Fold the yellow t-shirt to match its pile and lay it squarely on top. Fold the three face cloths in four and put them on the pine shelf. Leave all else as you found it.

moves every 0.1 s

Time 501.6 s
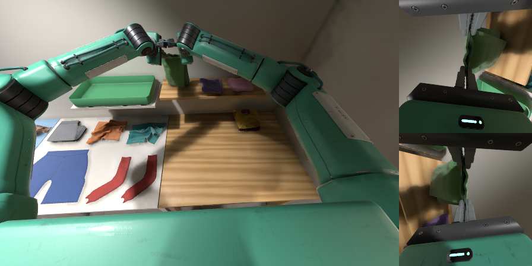C553 R477570426477555580485416553004e569556335 L455570425514555582491584446004e381551313 E497552

R501511485498500500500 L501511485
R502511485 L502511486499500500500
R502511486 L502512486498500500500
R502512487 L502512487
R501512487499500499500 L502512487
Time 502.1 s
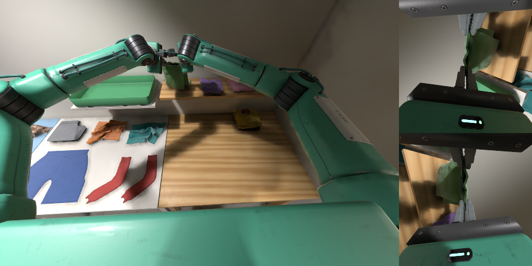C553 R478576419477556579485417554004e573560334 L455576418514557581490582444004e377554311 E497552

R501512487498500499500 L501512487499500500500
R502512488 L501513487
R502512488 L502512488498500500500
R502512489499500500500 L502512489
R502511490 L502511491
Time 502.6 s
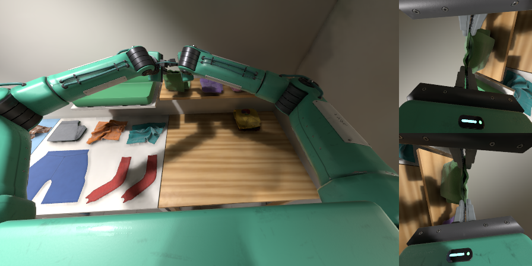C553 R478584412478558578484418556004e575564334 L455584411514558580490581443004e375557309 E497552

R501508493499500500500 L501508493499500501500
R501506494 L501505494
R501503496 L501502496
hold
hold
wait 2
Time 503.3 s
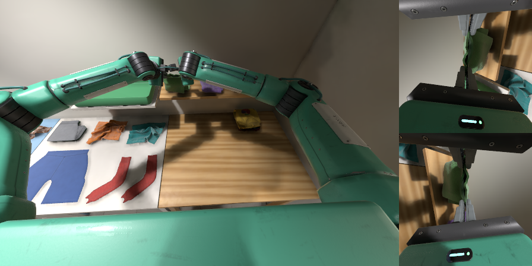C553 R478587410478558578484419556004e576566333 L455587409514559580490581442004e374558308 E497552

hold
R501498499 L501499499
hold
L501499499
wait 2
R501498503499500499500e495496501 L501497503499500500500
R501497507498500499500e495493501 L501496507498500500500
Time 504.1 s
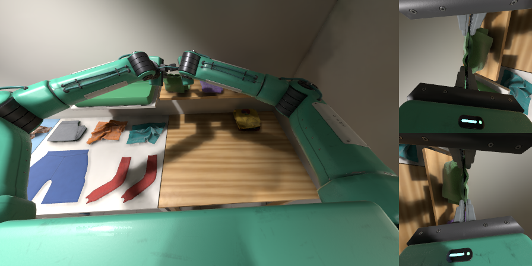C553 R478587411478559578484419557004e576565334 L455587410514559579490581442004e374558309 E497552

R500497512497500499500 L501496512497500500500
R501498515496500499500 L500498515496500501500
R501497516496500499500 L500497516496500501500
R501498516496499499500 L501498516496500501500
R500501515496499499500 L501501515497500501500
